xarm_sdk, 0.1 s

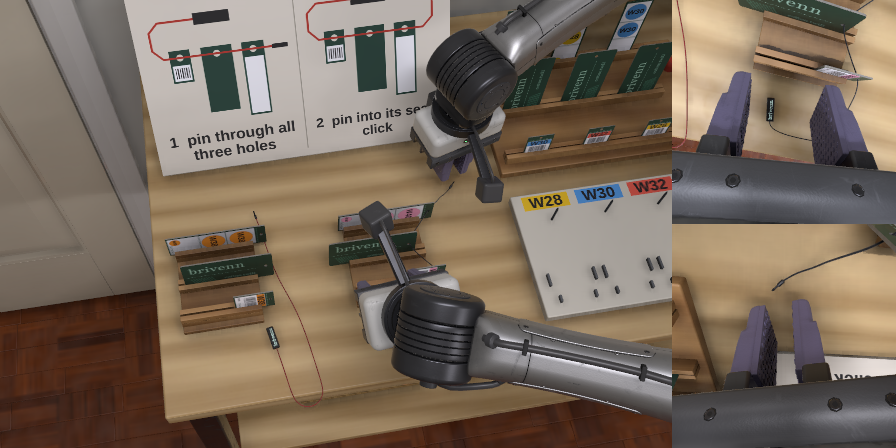R 297 -82 37, 0 0 -100, 92 40 0, 16. L 388 117 90, 12 -56 -82, -98 -22 0, 46. Base. Camera 475 443 884, -3 -46 -89, -100 4 2
right.set_servo_cartesian([297.3, -82.1, 37.4, -179.9, 0.2, 113.3])
right.set_gripper_position(143)
left.set_servo_cartesian([387.8, 117.3, 89.8, 179.9, -34.9, -77.4])
left.set_gripper_position(418)
base.move(0.0, 0.0, 0.0)

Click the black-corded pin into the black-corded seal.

right.set_servo_cartesian([305.0, -76.9, 41.5, -180.0, 0.2, 136.3])
right.set_gripper_position(148)
left.set_servo_cartesian([387.6, 117.2, 89.8, 179.9, -34.9, -77.4])
base.move(-0.2, -0.1, 0.0)
